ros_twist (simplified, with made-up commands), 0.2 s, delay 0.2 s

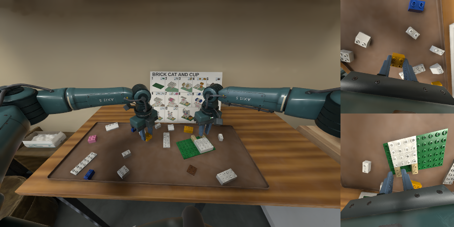R 541 -86 51, 0 0 -100, -48 88 0, 23. L 471 180 58, 0 1 -100, 87 -50 -1, 30. Base. Camera 116 14 443, 81 13 -57, 16 -99 0

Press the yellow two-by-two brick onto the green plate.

right_twist: {linear: {x: -0.003, y: -0.144, z: 0.017}, angular: {x: -0.05, y: 0.03, z: 1.24}}
right_gripper: {position: 0.042}
left_twist: {linear: {x: 0.012, y: -0.261, z: -0.015}, angular: {x: -0.01, y: 0.01, z: -0.83}}
left_gripper: {position: 0.000}
cmd_vel: {linear: {x: 0.000, y: 0.000}, angular: {z: 0.00}}
